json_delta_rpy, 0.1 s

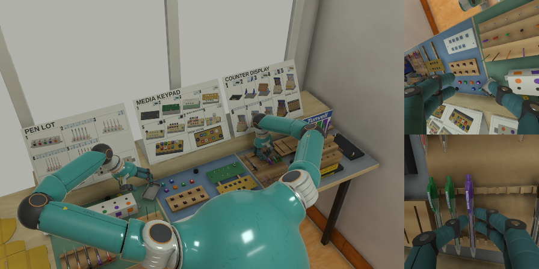R 537 -493 24, 0 -22 -98, 1 98 -22, 8, tips 0 -14 146, 12 11 147, -12 11 147. L 421 160 235, 1 -50 -86, 34 82 -47, 50, tips 0 34 145, 12 -33 147, -12 -32 146. Base. Camera -542 394 1259, 69 -35 -63, -45 -89 0

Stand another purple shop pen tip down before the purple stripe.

{"right": {"grip": 0.00, "thumb": {"thumb_x": 0.0, "thumb_y": 3.7, "thumb_z": -1.9}, "index": {"index_x": 0.0, "index_y": -2.5, "index_z": -0.5}, "middle": {"middle_x": 0.0, "middle_y": -3.6, "middle_z": -1.5}}}
